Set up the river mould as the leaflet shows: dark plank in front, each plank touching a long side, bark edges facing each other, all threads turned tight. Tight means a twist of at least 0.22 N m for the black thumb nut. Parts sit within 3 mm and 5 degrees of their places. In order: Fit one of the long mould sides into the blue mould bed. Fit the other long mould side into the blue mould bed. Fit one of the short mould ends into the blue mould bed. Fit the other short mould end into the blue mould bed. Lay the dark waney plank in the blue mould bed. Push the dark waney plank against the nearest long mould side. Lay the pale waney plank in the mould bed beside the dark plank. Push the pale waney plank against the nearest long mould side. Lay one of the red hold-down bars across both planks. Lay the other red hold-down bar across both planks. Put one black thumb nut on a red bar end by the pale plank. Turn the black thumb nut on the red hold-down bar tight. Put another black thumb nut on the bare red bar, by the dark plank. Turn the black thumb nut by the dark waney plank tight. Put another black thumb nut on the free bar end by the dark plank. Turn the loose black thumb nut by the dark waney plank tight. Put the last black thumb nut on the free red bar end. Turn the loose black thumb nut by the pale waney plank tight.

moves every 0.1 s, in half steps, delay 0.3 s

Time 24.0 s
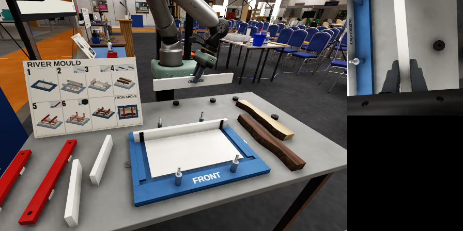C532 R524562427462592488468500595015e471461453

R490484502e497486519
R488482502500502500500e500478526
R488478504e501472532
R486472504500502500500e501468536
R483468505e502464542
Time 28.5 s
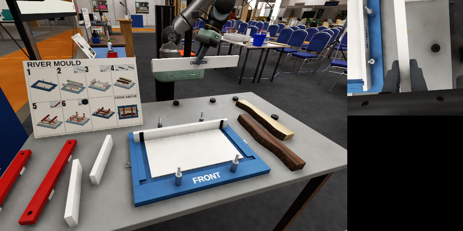C532 R524541424462592488469500595015e563458515

hold
R500508484
R500520462
R500534433
R499544415
R497550403
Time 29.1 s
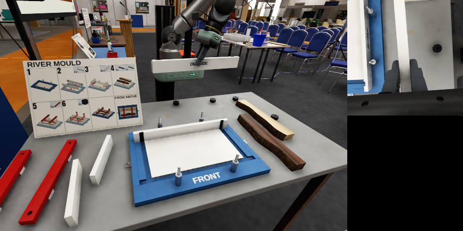C532 R524543420462592488470500595015e564459511

R498552397500500498500
R500554397
R498554395500500500500e501568399
R498554397
R500556397498502498500
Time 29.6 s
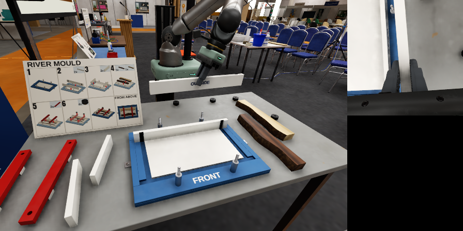C532 R523558394462592489470499595015e566471483

R498554397498502498500
R498552395
R498554395
R499554399
R501552401
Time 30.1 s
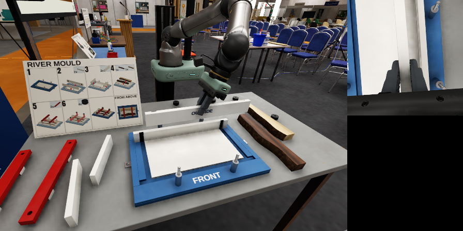C532 R523573366462592489471499596015e561492457

R500550405498500500500
R500546419
R501542437500500498500
R502532463
R500522484
